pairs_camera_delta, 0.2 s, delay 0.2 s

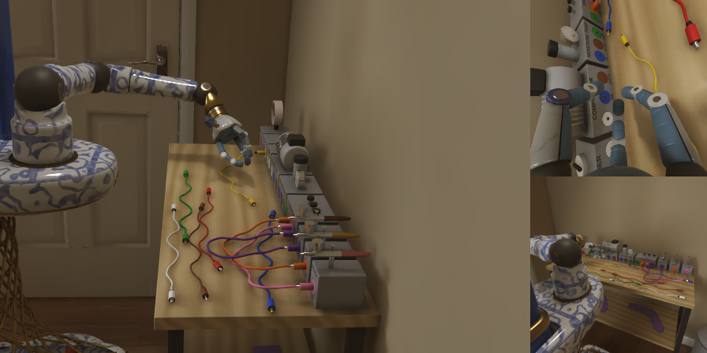R -60 -47 1782, 48 80 -37, -42 57 70, 24, tips 0 -32 146, 12 7 147, -12 7 147. Base. Camera 660, 6 -93 -35

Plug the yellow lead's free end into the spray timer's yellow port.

position x=-3 y=+32 z=-43 rotation rx=+1.9 ry=+10.9 rz=+6.0 grip=-1 thumb thumb_x=+0 thumb_y=+1 thumb_z=+0 index index_x=+0 index_y=+0 index_z=+0 middle middle_x=+0 middle_y=+0 middle_z=-1 | base forward=+0 left=+0 turn_left=+0.0
